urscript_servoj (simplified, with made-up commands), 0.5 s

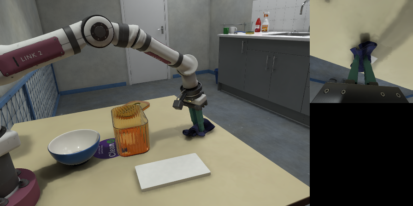R joints 36 68 53 -8 52 -33, 501 -344 773, 25 -9 -96, 36 93 0, 12. Camera -179 -524 1134, 83 43 -35, 44 -90 -7
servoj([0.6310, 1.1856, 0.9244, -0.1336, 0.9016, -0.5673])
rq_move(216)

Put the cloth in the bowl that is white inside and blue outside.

servoj([0.5459, 1.1264, 1.0602, -0.1447, 0.8134, -0.4355])
rq_move(235)
